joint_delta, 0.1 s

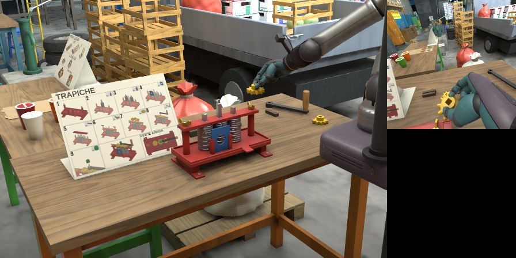R joints 62 42 72 123 42 -17 -23, 554 76 227, 28 64 -71, 92 -40 0, 12, tips 16 28 124, 16 65 125, 6 45 63, -10 43 56, -22 41 51. Torso joints 741. Base. Camera -736 1049 707, 81 -44 -37, -49 -87 -5

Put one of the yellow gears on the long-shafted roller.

R465463491468504618471488t504538483i506463481m500500500r500499500l501499500 B500500500
